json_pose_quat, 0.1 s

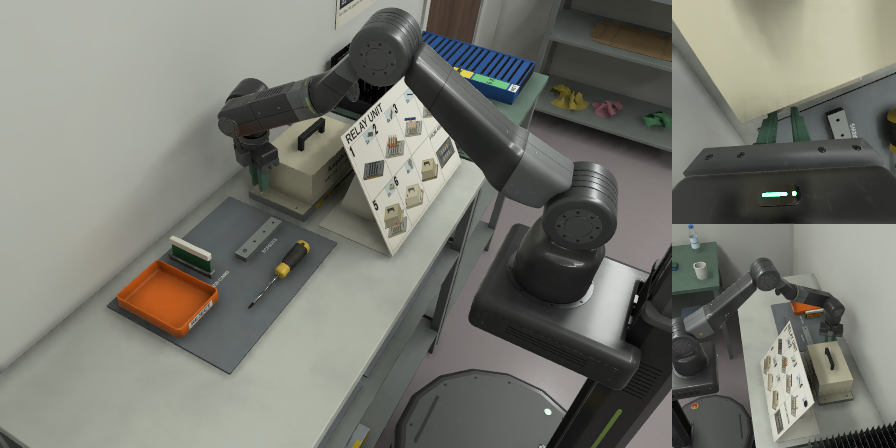R 730 27 61, -3 -6 -100, -95 32 1, 19. Base. Camera 74 901 934, 34 -66 -68, -87 -50 5
{"arm": {"position": [0.730, 0.027, 0.061], "rotation": [0.031, 0.582, -0.812, 0.017], "gripper": 0.019}, "base": [0.000, 0.000, 0.000]}

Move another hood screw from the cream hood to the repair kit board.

{"arm": {"position": [0.733, 0.021, 0.061], "rotation": [0.031, 0.574, -0.818, 0.017]}}
